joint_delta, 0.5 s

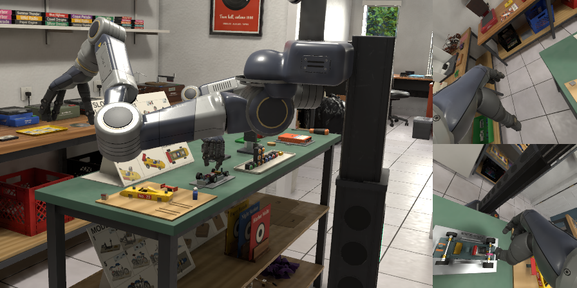R joints 59 93 -107 82 127 -96 -134, 378 -290 76, 1 9 -100, -88 48 3, 21, tips 15 22 124, 16 73 126, 6 43 74, -10 40 66, -21 39 59. L joints 32 84 -52 86 52 -99 37, 585 176 276, 0 0 -100, -100 0 0, 96, tips 15 12 123, 21 -106 124, 4 -106 125, -13 -107 122, -28 -104 102. Torso joints 588. Base. Camera -180 1237 499, 33 -92 -21, -94 -34 4

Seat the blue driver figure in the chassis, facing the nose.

R476506509650549748877499t500500500i500499500m500500500r500500500l500500499 L500502501499501499500500 T499
